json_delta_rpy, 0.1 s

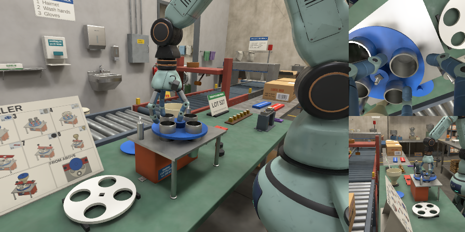R 392 -2 231, 0 -1 -100, 97 23 0, 70, tips 0 -43 146, 37 21 146, -37 22 146. Base. Camera 101 548 426, 41 -86 -30, -90 -44 2

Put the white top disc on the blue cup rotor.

{"arm": {"position": {"x": 3.8, "y": 20.3, "z": 6.0}, "rotation": {"roll": 0.0, "pitch": 0.0, "yaw": -1.6}}}
